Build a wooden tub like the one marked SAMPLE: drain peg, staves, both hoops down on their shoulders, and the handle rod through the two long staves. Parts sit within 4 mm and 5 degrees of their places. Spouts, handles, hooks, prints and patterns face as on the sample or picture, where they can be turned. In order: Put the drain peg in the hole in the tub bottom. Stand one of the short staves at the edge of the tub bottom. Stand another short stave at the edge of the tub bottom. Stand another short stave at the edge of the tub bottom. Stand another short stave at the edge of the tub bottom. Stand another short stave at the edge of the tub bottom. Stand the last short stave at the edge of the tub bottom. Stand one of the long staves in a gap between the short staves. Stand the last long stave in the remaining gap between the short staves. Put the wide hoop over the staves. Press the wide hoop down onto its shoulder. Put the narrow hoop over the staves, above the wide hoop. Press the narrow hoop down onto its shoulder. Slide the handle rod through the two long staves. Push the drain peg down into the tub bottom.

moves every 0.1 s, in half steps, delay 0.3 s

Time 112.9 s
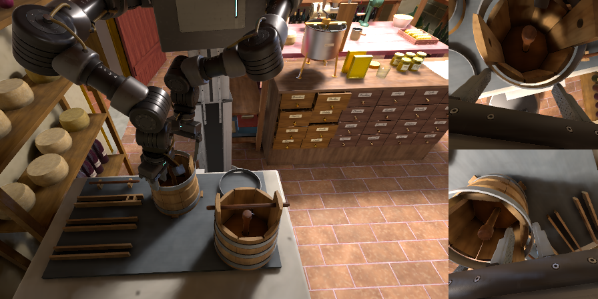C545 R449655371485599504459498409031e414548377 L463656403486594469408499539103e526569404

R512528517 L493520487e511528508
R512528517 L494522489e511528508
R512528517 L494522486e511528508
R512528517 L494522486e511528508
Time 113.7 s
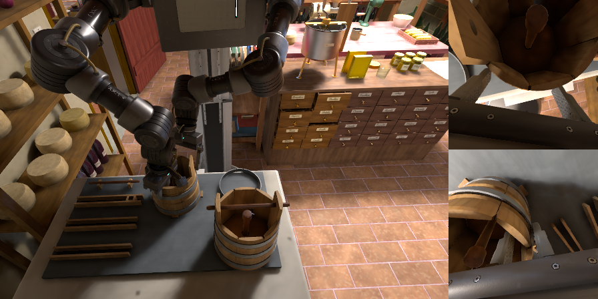C545 R449665371485599504460498409031e415556378 L463666403486594469408499539103e529580408

hold
hold
hold
R507502510 L499496499493502502505
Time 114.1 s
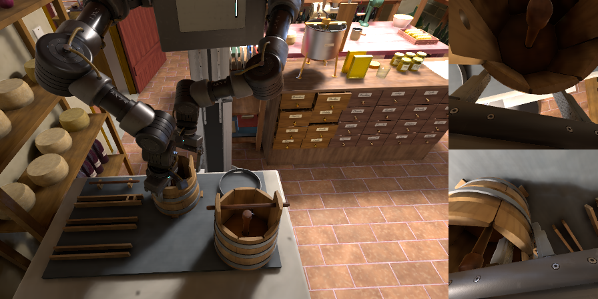C545 R449668371485599504460498409031e416558378 L463669403485594469408499539103e530583409

R504500504 L503496508
R499500499 L507498518496502501500
R496496493 L510496527499502501490
R494480494 L516486532500504500460
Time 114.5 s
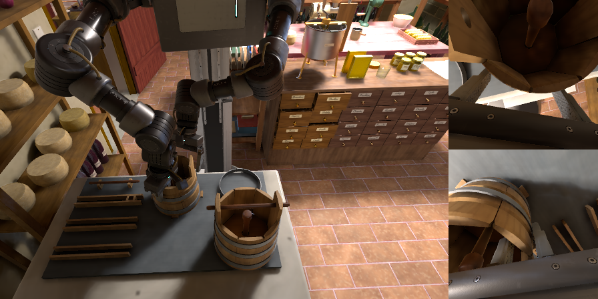C545 R449668371485599505460499408029e416558378 L463669404485594468408499539103e530583409

R497464497 L517474534500506500460
R496450499 L526468531500518500460
R496442499501498499500 L533468524501528499460
R493434496500496497500 L534476511501536499467
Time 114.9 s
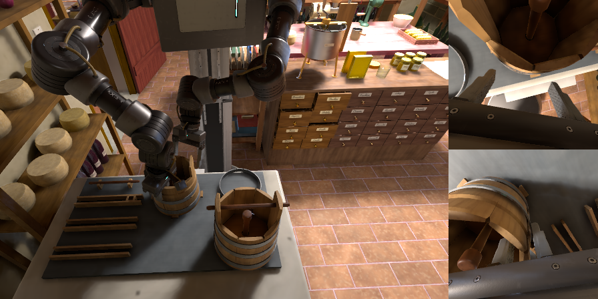C545 R448665370486599507460500408028e414557378 L465667409484593467409499541083e531584409

R486436492499496496500 L528484500503538497500
R463452484497490492500 L527490490503540497500
R440474478494486486500 L525494485501538499500
R428492485494482483500 L525496480501538499500
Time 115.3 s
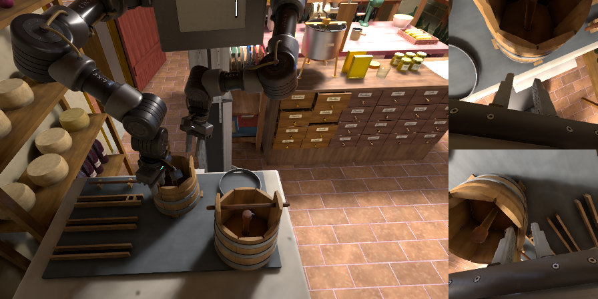C545 R447653370488599506461501408028e410549378 L471661413478593472419499558028e538580406

R428504500494480480500 L524498476501538499500
R437514516494480480500 L525500466503538497500
R445522528494482480500 L528504460501538496500
R455530540497480480500e407536558 L529504450500540497500
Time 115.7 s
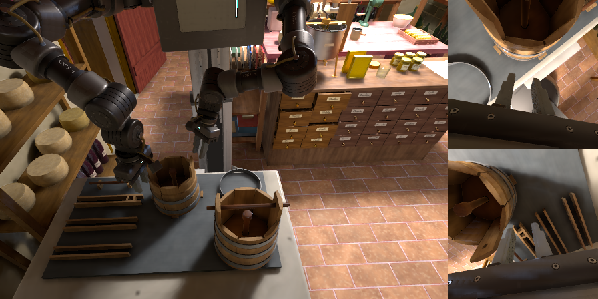C545 R436649367497600502471501404028e395543381 L477660409474594479437499578028e549576402

R468534550497480480500 L526506444501540499500
R491538552497482480500 L519508440501538499500
R515538548497482480500 L508510446501538499500
R529534542498484482500 L492512453500538497500
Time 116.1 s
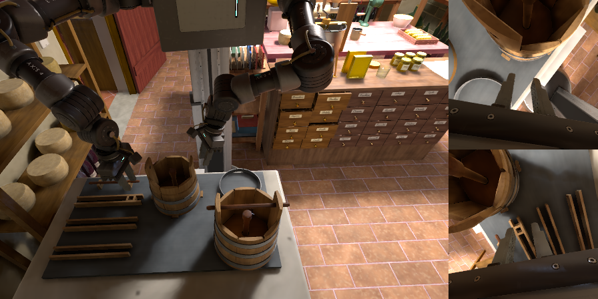C545 R425654373511599499485501401028e375546391 L482661401471595488460500592028e558572400

R534528536498486484500 L478512462499534499500
R533524529498488487500 L473510476499526499500
R529520522500490489500 L476508488499520499500
R521516512 L483508495
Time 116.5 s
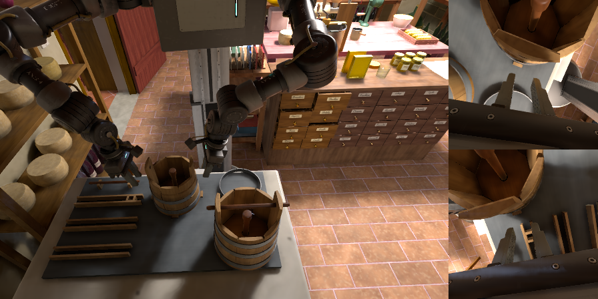C545 R428661382523597499497500400028e366553399 L482663390470595496486500599028e558568399

R514514505 L490510499500504500500
R507514501 L497514500
R503514500 L500516500
R500516500 L500516500
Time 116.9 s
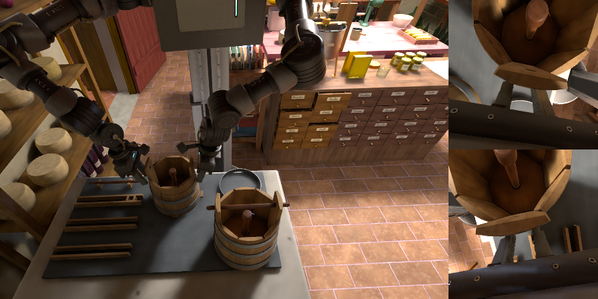C545 R433665386529596501503500400028e367559399 L478665388471596499498500600028e551568399

R500516500 L497516500
R500516500 L497516500
R500516500 L500516500
hold
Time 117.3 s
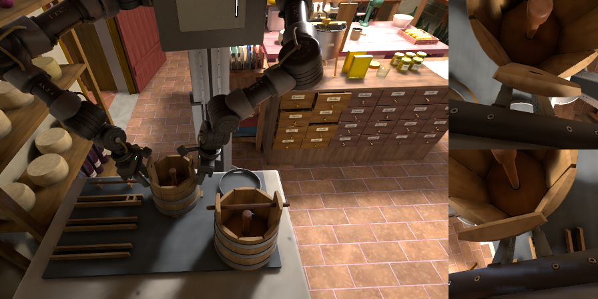C545 R433668386529596501502500400028e368560399 L478668387471596499498500600028e550569400

hold
hold
R487492504 L509496503
R473476516500504500500 L517486505
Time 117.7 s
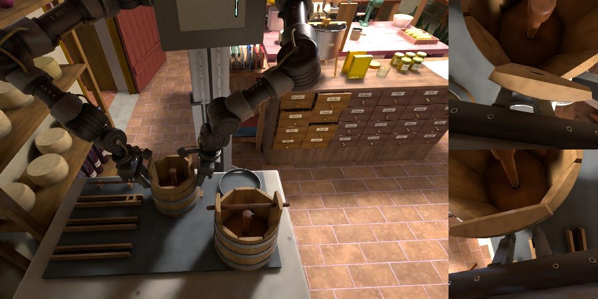C545 R433669386529596501503500400028e368561399 L477669387470595499498500600028e549571400

R472472548499514499500 L528478508500502500500
R483480584500526497500e448496547 L537476511500504500500
R500498606500534497500e458516546 L548480513500506500500
R516514607499536496540e474536541 L558488515501506501500
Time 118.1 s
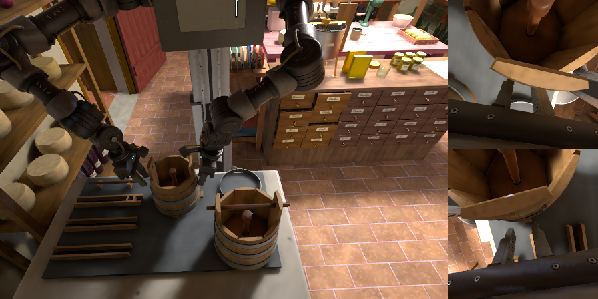C545 R430667388530595500500500400028e366560401 L480668388471596499498500600028e551570400

R534524603499536496540 L565502513500508503500
R552526593500534494540 L568512510500512503500
R572522578499532496540 L568518510500514503500
R587520568499528496540 L568520510501514501500
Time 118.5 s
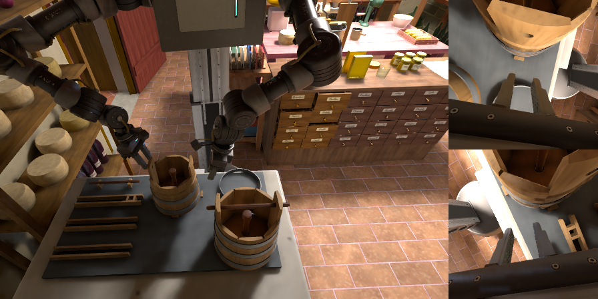C545 R431667409531595492478500402040e357563410 L490665391470595501502500600028e561567399

R598516554499524496500e580586475 L567522512501512501500
R604514540500520497500e603580463 L567522509500512503540
R611512524499518499500e624570453 L568522508501514504540
R615514511499516499500 L568522505501514504540
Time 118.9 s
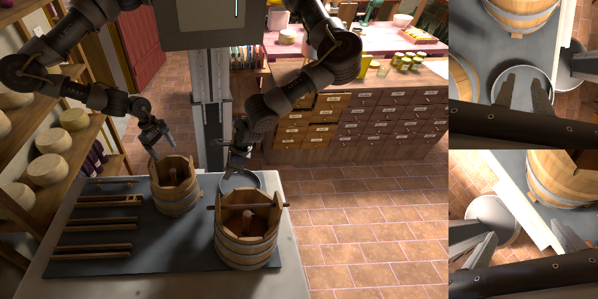C545 R446672424531594485457500410098e363579412 L503668393469595503511500599028e574567401

R614514494499514499500 L567524503500514503540
R610516479499514499500 L565526499500516503540
R601518456500512500500 L561524492501518504500
R591518441500510500500 L552524484503518503500
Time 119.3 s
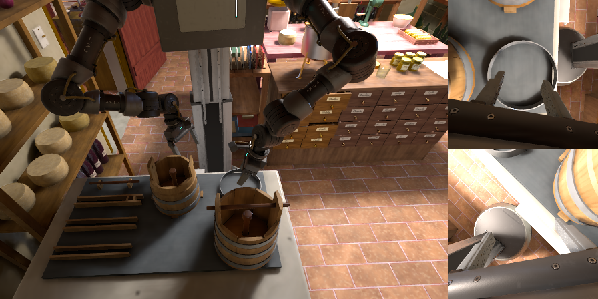C545 R468675428531593480447500415102e387593403 L517673394467594507520500598069e585568404

R581518428500508500500 L542522480501516501500
R571518430500506500500 L529518478500514503500
R556514440 L524514478500512503500
R540508458499502499500 L517512480501510501500
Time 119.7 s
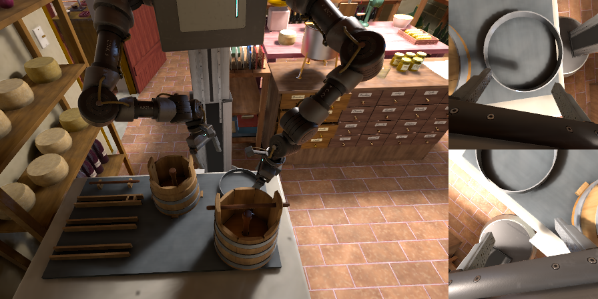C545 R490679417529593477440500420102e416597397 L529678392466593512533500594102e590569407

R521504478 L508506489500506500500
L501502496
hold
hold
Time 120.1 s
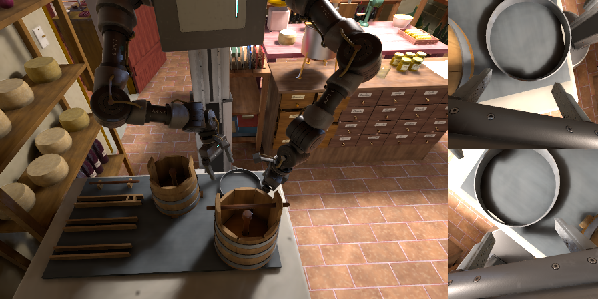C545 R499681408529593477438500421102e422597395 L533681388465593515540500592102e589570406

hold
R503514497 L499514501
R504528496e506504503 L496528501
R503538497 L496538501
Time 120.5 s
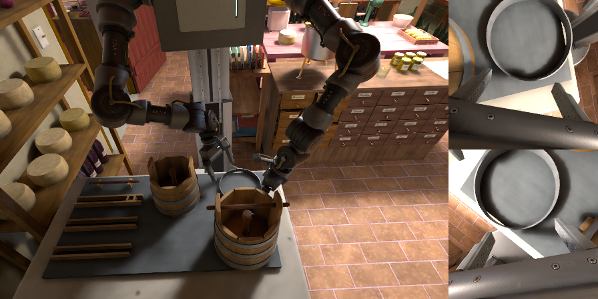C545 R499681408529593476438500422102e423596395 L533681388466593515540500592102e589570406

R501534499 L496536501
R506524497 L494524506
R513510493 L486510509
R517502491 L483502509
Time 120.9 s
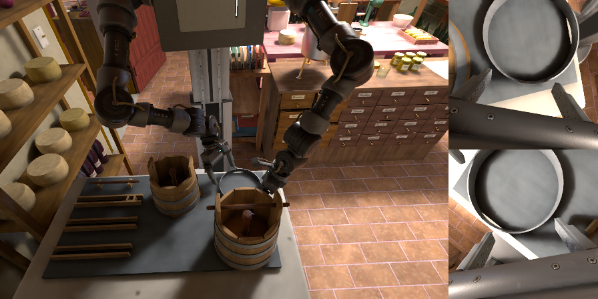C545 R500687407529593476438500421102e424597396 L532686388466593515540500592102e586573407

R515498490 L483498509
L483498509
hold
hold
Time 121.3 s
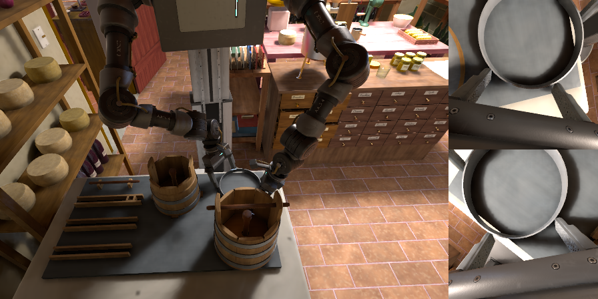C545 R501689406528593476438499422103e426599397 L531689389467593514539500592103e584576407

R514474491 L482476510
R515448493 L482450510
R514420494499498496500 L483422512503500506500
R513404496499496496500 L482408516503498506500
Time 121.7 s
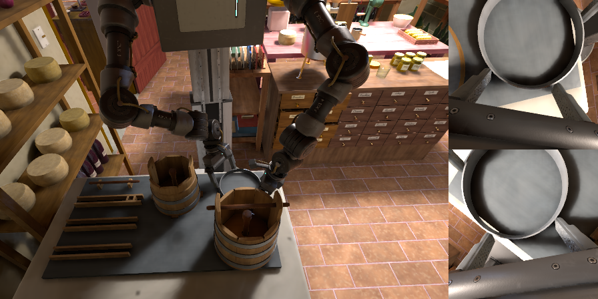C545 R501689406528593477438499422103e426599397 L531688389468594514539500592103e584576407

R507396498499490496500 L482402521503494506500e538432495
R504396501497484494500 L481402529503488506500
R500398506497478494500 L478402540503482506500
R494400509499474496500 L475402546502478507500
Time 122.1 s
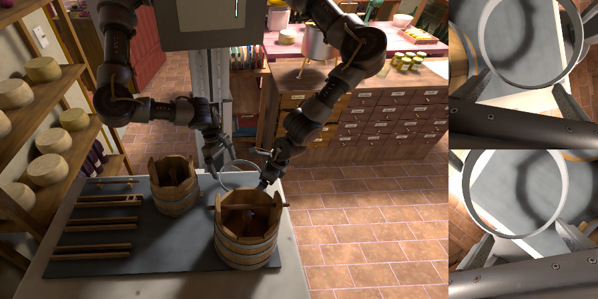C545 R501671406528594478440499420104e427591391 L531671390468594512536500593104e592562405

R489400509499470496500 L467404549502474507500
R480404506499468496500e475412459 L457410547503472508500
R463416498498470493500e449406467 L440420536503476508500
R449428489498472493500e418420479 L424428521502480507500
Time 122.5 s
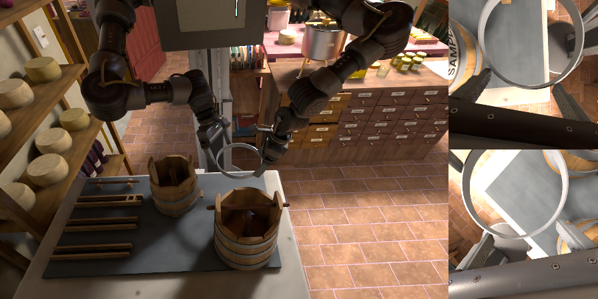C545 R497652408530594483453499412104e427578384 L529652397466594506520501598103e601551408

R436442477500478494500 L408442503502484507500
R429456470500484494500 L399456489503490506500
R426468464501488493500 L394470477502494507500e417488464
R427476463500492492500 L394476472500498506500
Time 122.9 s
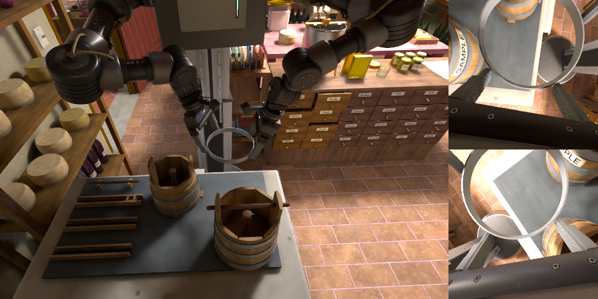C545 R488640407533594488467499405104e419564379 L521639401465594501504501600104e600545406

R427482463498494493500e371496550 L393482469500500506500
R426484461500494494500e376498558 L393484469
R426490461500494494500e385496564 L392488468499500507500
R426494464e396492567 L391494469499500507500
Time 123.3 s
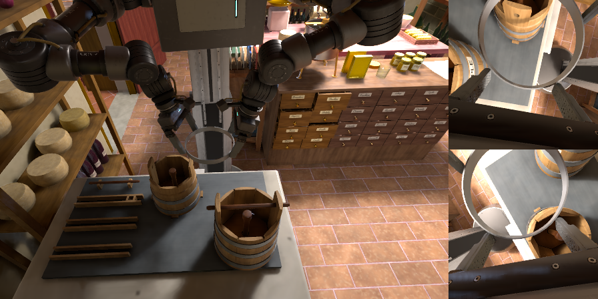C545 R470634400534594490473500404104e394558384 L504634396465594500498500600104e585541400

R425506469498496493500e408498572 L391506475
R429516476e420502570 L395516482
R446524487 L412522493
R466524498 L432524501
